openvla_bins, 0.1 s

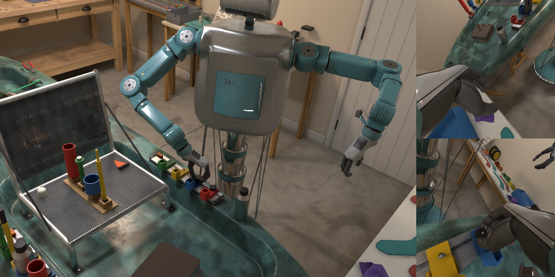R -42 161 1622, -7 83 55, 98 17 -14, 18, tips 13 31 124, 25 65 126, 5 63 124. L 512 103 1382, 19 70 69, 77 -54 34, 40, tips 15 -19 124, 24 -74 125, 6 -74 126. Base. Camera 1066, 6 -83 -55

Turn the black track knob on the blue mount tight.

128 128 128 127 143 138 7 128 131 127 128 128 128 128 127 128 128 128 128 128 128 128 106 128 128 128 128 128 128 128 128 128 128 128 128
